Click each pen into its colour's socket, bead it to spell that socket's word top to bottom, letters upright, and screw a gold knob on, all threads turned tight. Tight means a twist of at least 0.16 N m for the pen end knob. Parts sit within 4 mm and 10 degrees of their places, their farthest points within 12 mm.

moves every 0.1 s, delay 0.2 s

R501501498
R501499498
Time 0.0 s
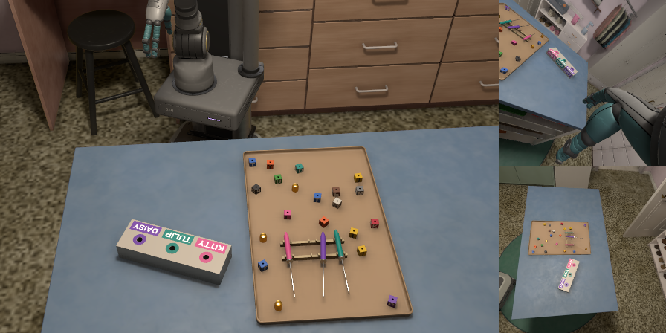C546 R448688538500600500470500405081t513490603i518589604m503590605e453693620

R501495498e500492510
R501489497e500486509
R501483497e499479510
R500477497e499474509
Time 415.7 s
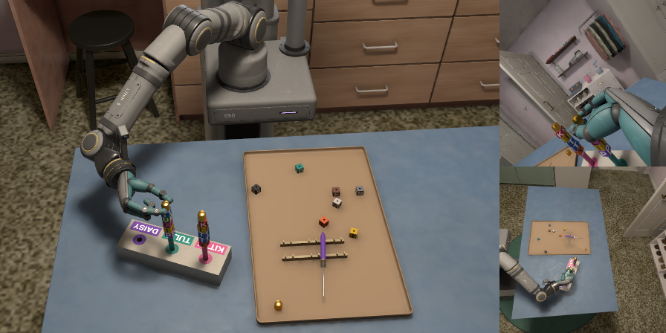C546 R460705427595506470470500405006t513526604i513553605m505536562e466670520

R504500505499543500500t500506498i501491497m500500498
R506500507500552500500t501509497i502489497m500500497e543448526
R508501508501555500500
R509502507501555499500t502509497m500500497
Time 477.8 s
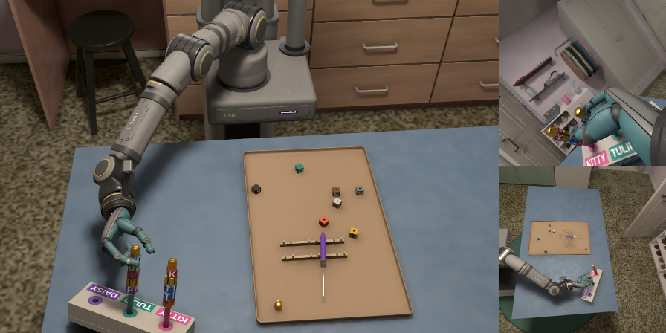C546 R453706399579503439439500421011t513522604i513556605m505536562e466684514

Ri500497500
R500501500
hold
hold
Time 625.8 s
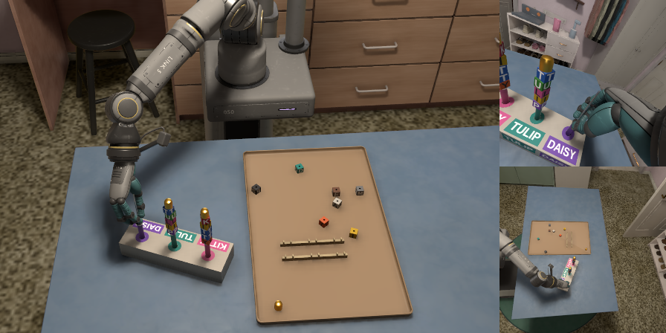C546 R444723435531594486458500409003t512531605i520547605m505546604e484658525

R501517500m500503503
R502518500m500506504
R502517501m500507505
Rm501508506
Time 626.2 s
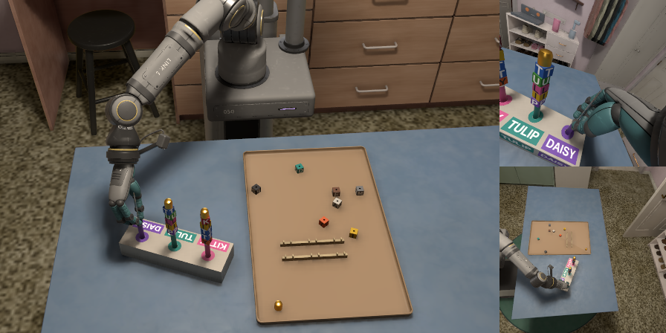C546 R444724434530594485457499410001t513531605i520547605m505543602e484658525

Rm501509507
Rm501510507
Rm501511508
Rt498500499m501512508
R503511500m501513509
R503506500m501514509
R503501499t499501500m500509505
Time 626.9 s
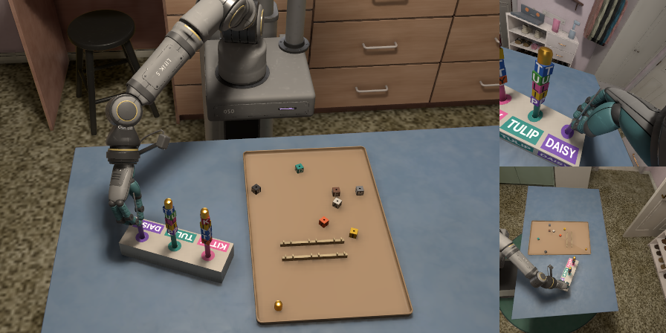C546 R444724435530594484457499410001t514532604i520547605m505543601e484658525

R503498499t500503500m500507504
R502498499t500499500i500502500m500508502
R502498499t500491500i500508500m500512502
Rt500486500i500512500m500514501
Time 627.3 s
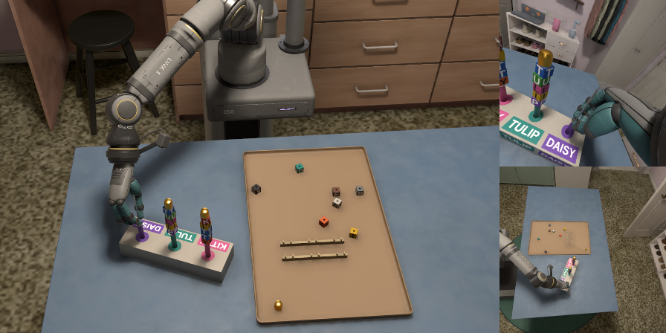C546 R444723435530594486458500409001t513533604i520548605m505545604e484658525

Rt500488500
Ri500506500
hold
hold
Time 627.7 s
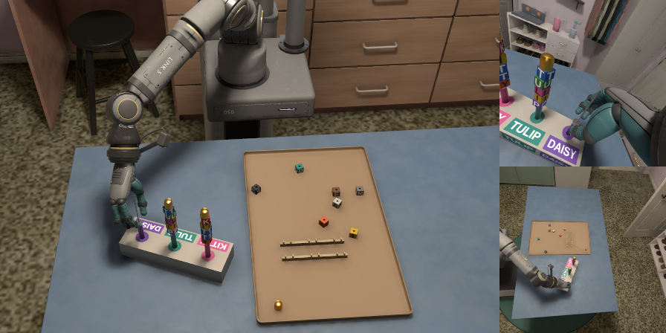C546 R444722435531594486458500409025t513521604i520558605m505559605e485658525

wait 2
R499501501
R496499502
R493496504
R490494505
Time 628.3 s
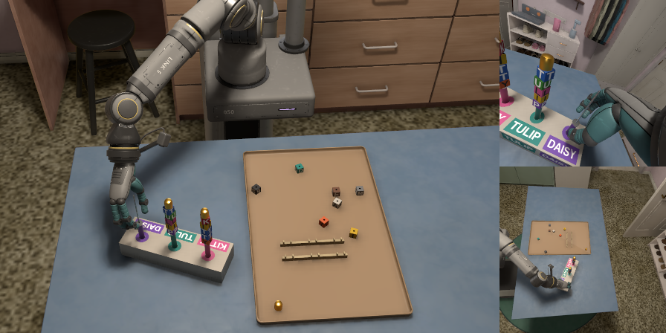C546 R444722435531594486458500409030t512519604i520561605m505560605e484658525

R489492505
R488492505
R489493505
R492495504
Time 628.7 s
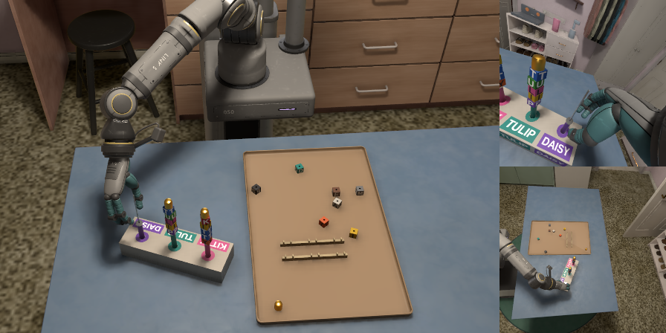C546 R441720436531594486458500409030t512519604i520561605m505560605e484657526

hold
hold
hold
hold
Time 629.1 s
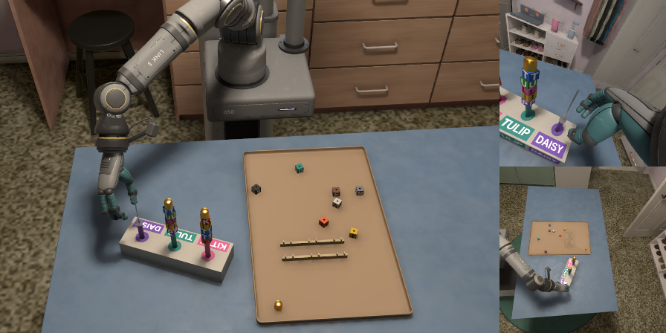C546 R439718437531594486458500409030t512519604i520561605m505560605e482657526

Rt500499501i499501501
Rt500493502i499508502m500493497
Rt500483501i496518501m499480481
Rt500476499i495524498m500479468
Rt501478498i495519497m502487468
Ri496511497m501495480
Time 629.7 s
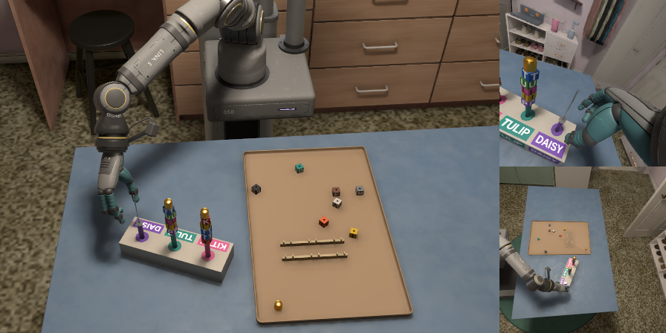C546 R439718437531594486458500409040t512507606i518574607m503545593e482657526

Rm500498489
hold
Rt500499500m500500497
R499496500500500499500t500510501i500495501
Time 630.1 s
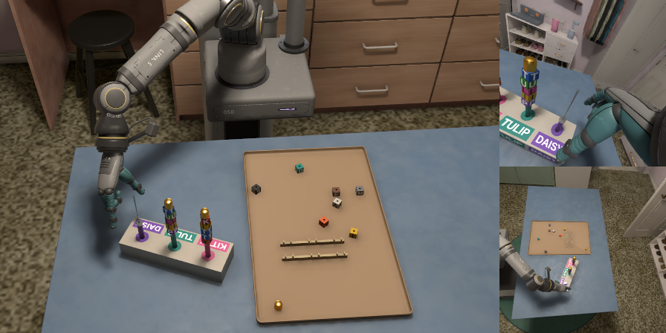C546 R439718437531594486458500409060t513490603i513588604m505536564e482657526

R497486501499501499500t500516501i500489501m500500499
R495471503498502498500t500512501i500488501
R493456504497502497500t500508500i500491499
R497445506496503495500i500491499
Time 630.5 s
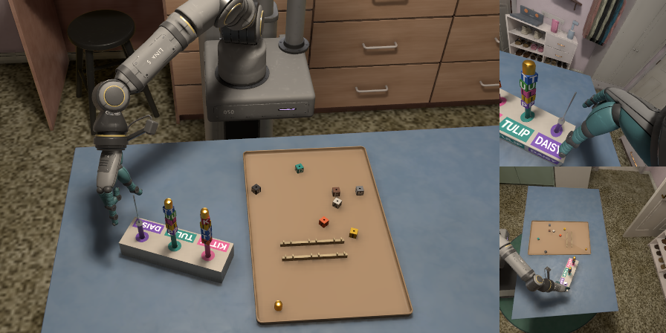C546 R438714437531594485457500410043t513502606i513577606m505536563e482656527

R505440509495505493500t500502498i500490500
R522451511493506491500t500507499i500488500
R541475512492507489500t500511500i500489500
R557500513491506488500t500511500i500495500e523468540
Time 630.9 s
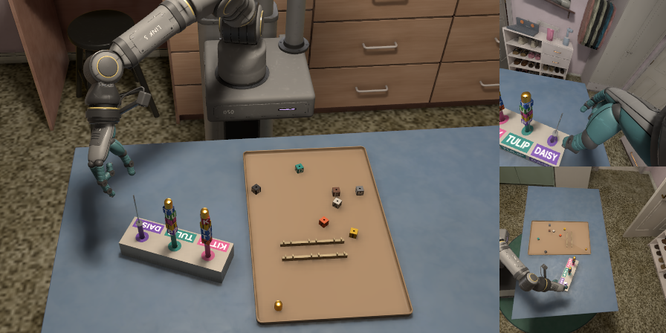C546 R438699439536591480454498411033t513506604i513567605m505536563e483653530

R566518513492506488500t500504500i500499500e520472541
R569526513492506489500t500503500i501494499m500500499
R570530513493506490500t499500500i500498500m500501500
R569531512493506490500t500504500
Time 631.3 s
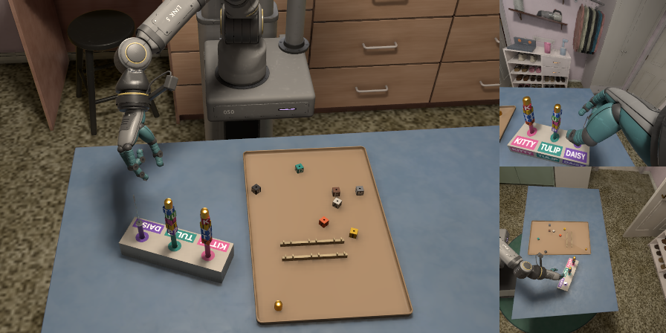C546 R456697443545584468447496415020t513516604i513560605m505536562e489643541

R569532513493506490500t499502500m500500501
R568532513493506490500t500505499i500496499m500500499
R567532513493506490500t500502500i499500500m500499500
R567533513493506489500t500502500i500498500
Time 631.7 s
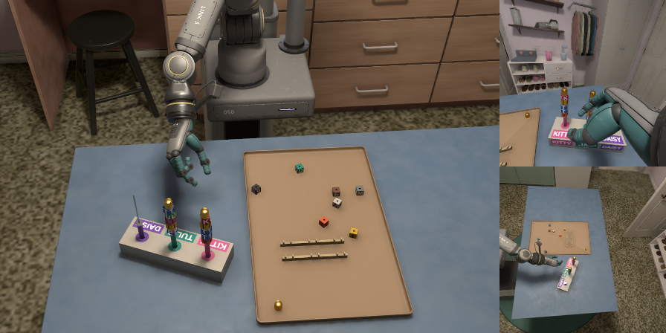C546 R478705446551575458441495419016t513518604i513558605m505537562e493638551

R567533513493506489500t500506499i500495499m500500499
R567533513493507490500t500501500i500501500m500501500
R567532512493507490500
R566532512493507490500m500500501e539510491
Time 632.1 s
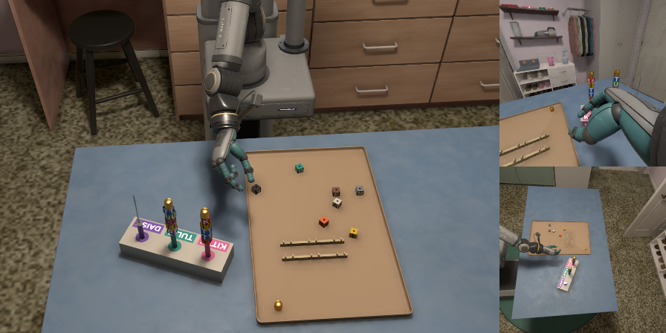C546 R500715450557565450436497423010t513523604i513554605m505536561e497637554

R566532511492507490500e544514489
R562535511492507491500
R554541510493507491500
R542543508495505493500
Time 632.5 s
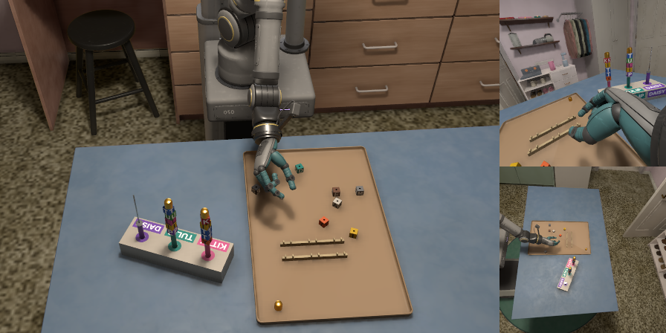C546 R521724454560554441430498428013t513521604i513557605m505537562e509640550

R527541505497504495500
R514533503498502497500
hold
hold
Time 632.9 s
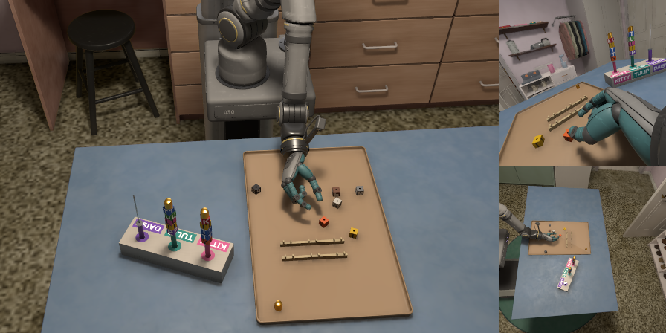C546 R534736457560547435426499432013t513521604i513557605m505537562e523649544

hold
R499502500
hold
R500502499
R503503495
R507504490
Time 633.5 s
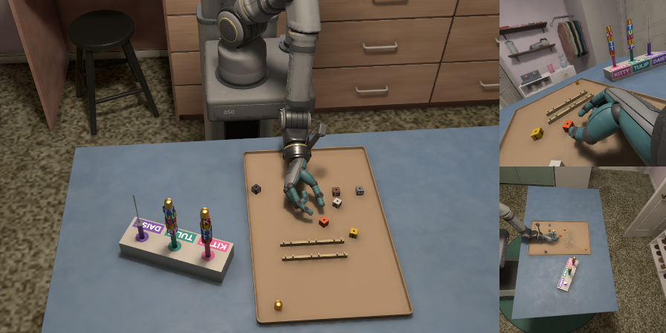C546 R535740457560546434426500433013t513521604i513557605m505537562e526653542

R510507486
R511510484500501500500
R509513486
R506515491
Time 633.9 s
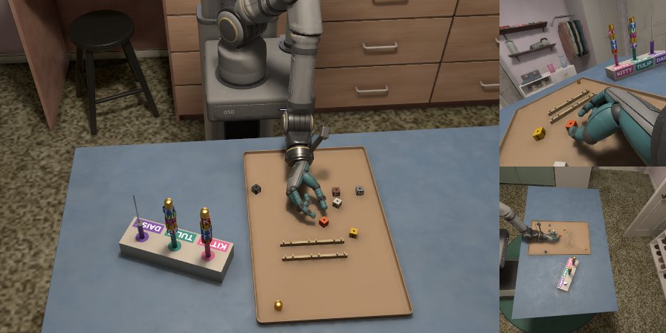C546 R538741454560546434426500433013t513521604i513557605m505537562e528655540

R503512495
hold
hold
hold
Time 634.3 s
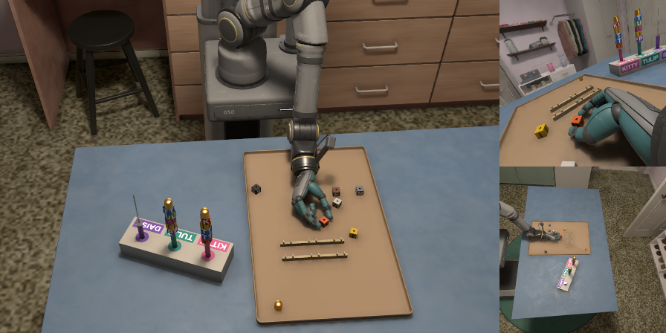C546 R540744451559546434425500433013t513521604i513557605m505537562e529658538

Rt500502500i500498500
Rt500505500i500496500
Ri500496500
Rt500504500i500495500
Rt499504500i500495500
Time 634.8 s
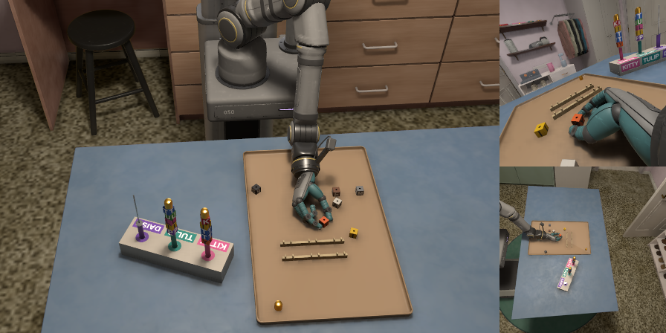C546 R540745451559546434425500433009t513524604i513555605m505537562e530659538

Ri500495500
Rt500503499i501496499
Rt501508497i502491497m500500498
Rt501513496i502488495m500500497
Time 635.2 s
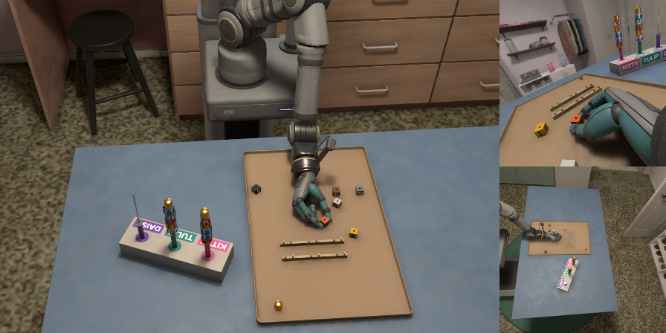C546 R540745451559546434425500433005t513526605i513552606m505537562e530659538

Rt501509497i501493497
R499500500t500505499i500497499m500500497
R498492499
R495482499500502500500m500500497
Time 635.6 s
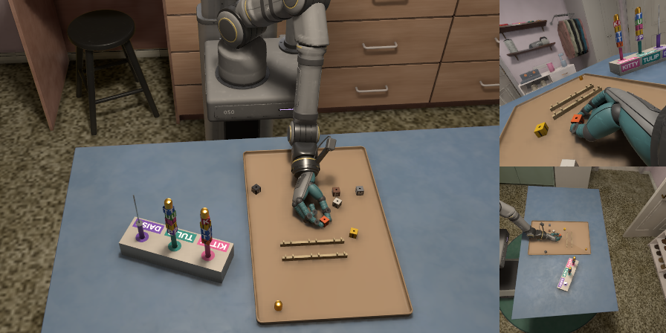C546 R540745451559546434425500433004t513527604i513551605m505537560e530659538

R485470498500506500500i501494498
R472463496500510500500
R457461494500514500500t501506498m500500498e482473521
R446464492500517500500
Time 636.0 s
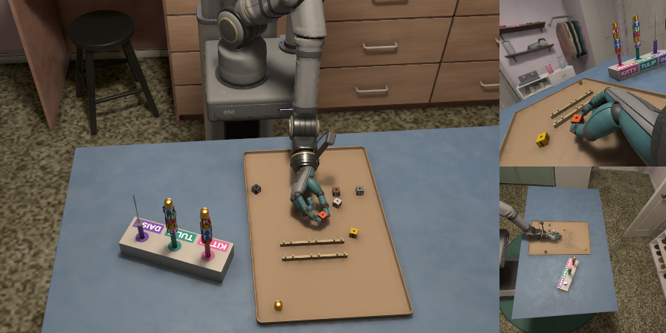C546 R538739451557546432423499436005t513527604i513551605m505537557e528655540

R438469492500520499500
R435472491500521499500
R433474491500521500500
R433474490500521500500
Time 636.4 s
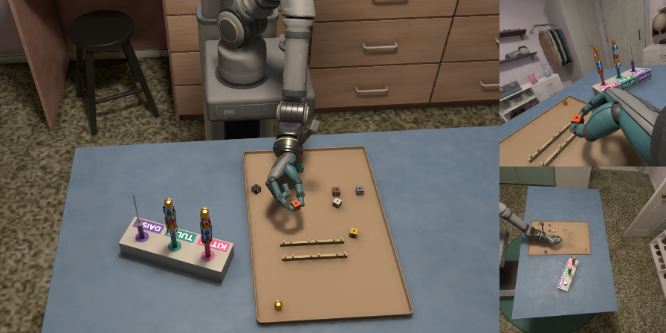C546 R521727448544545422413500451004t513527604i513551605m505537555e522648545

R433474490500521500500
R433474490500521500500
R434474490500521500500
R433474490500521500500
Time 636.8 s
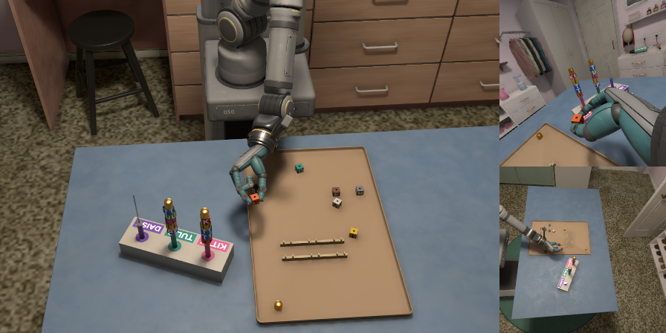C546 R499718445525545415404500472004t513527604i513551605m506537555e517645547

R434473490500521500500e497502495
R434473489500521501500e497504492
R434474489500521501500
R434475490500521500500
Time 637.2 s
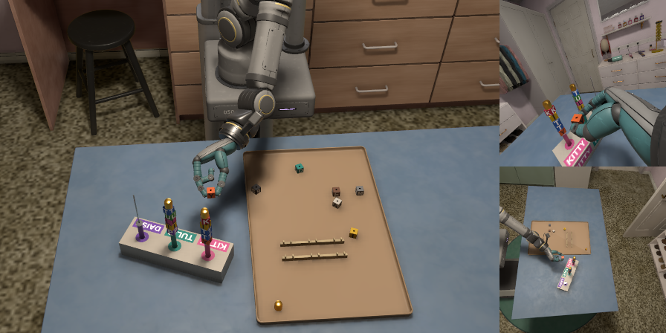C546 R478710441505546411400500494004t513527604i513551605m506537555e515644546

R435477490499521500500
R439482491499520500500
R451492492500516500500
R464503495500512500500
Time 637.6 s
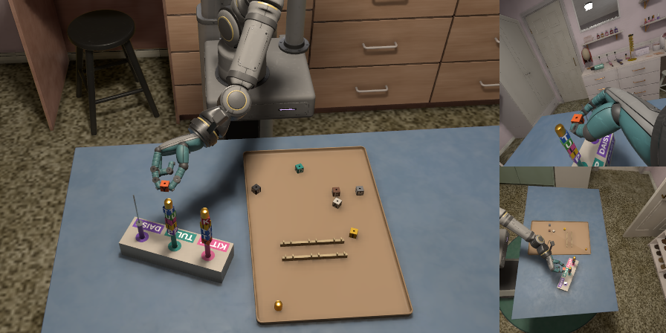C546 R457701437485545412401500517004t513527604i513551605m506537555e513646541

R479508497
hold
hold
hold
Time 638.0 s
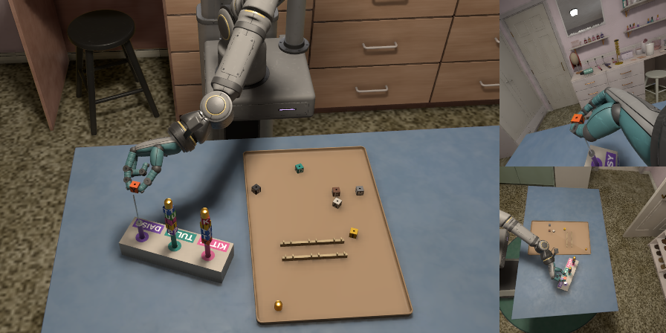C546 R445701436474545415404500529004t513527604i513551605m506537555e509650535

hold
R498505498
R498508497
R498513497
R499517498
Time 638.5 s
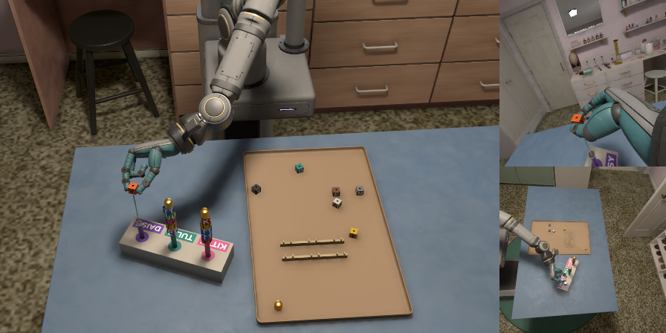C546 R445702435474545415404500530004t513527604i513551605m506537555e509651534

R499524500
R499531500
R499539500
R500544500e513523484
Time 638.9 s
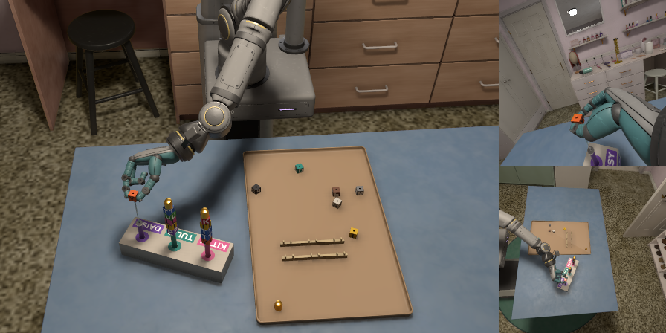C546 R444708435473545415404500530004t513527604i513551605m506537555e511654531

R500543500
R500537501
R499525501
hold
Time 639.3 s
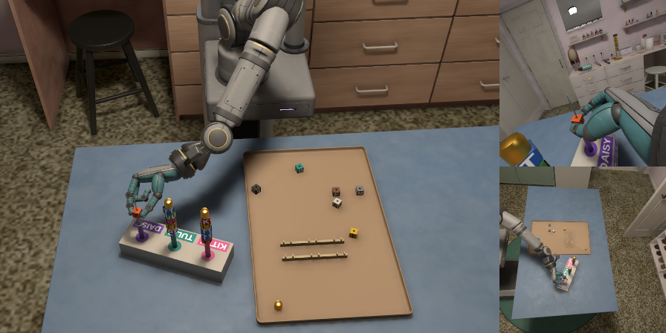C546 R445719435473545415404500530004t513527604i513551605m506537555e514660526

hold
R499503500
hold
hold
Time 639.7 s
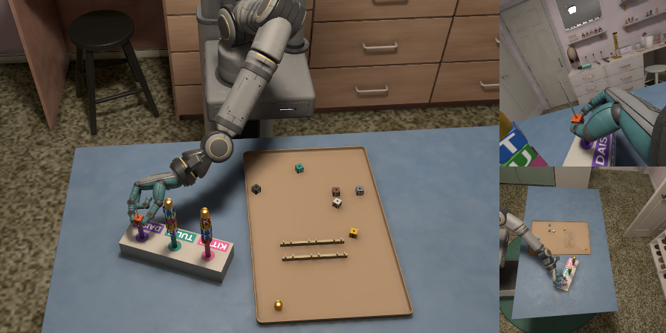C546 R444724435473545415404500530004t513527604i513551605m506537555e516664524

Re494494502
Re485488503
Re476483504
Re470482504
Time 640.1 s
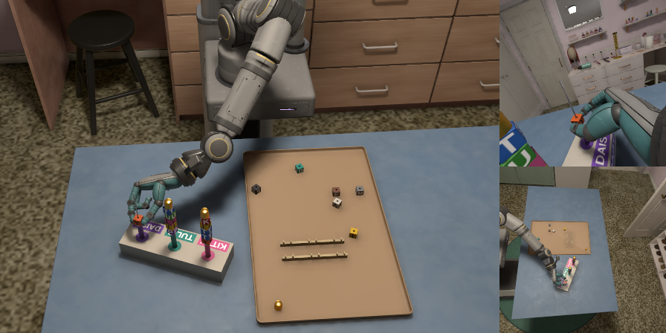C546 R444724435473545415404500530004t514527604i513551605m506537555e515664524

Re468483505
Re469485505
Rt500506499
hold
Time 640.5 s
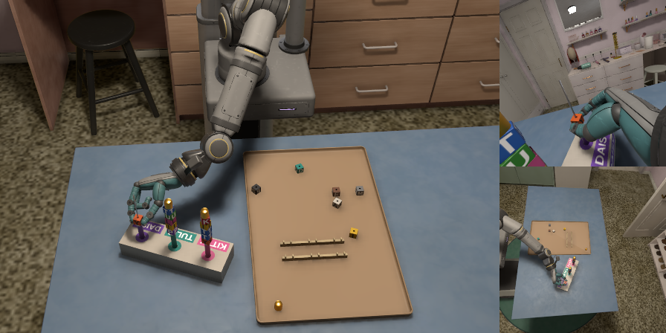C546 R444724435473545415405500530004t514527604i513551605m506537555e507660525

hold
hold
R500501500
hold
hold
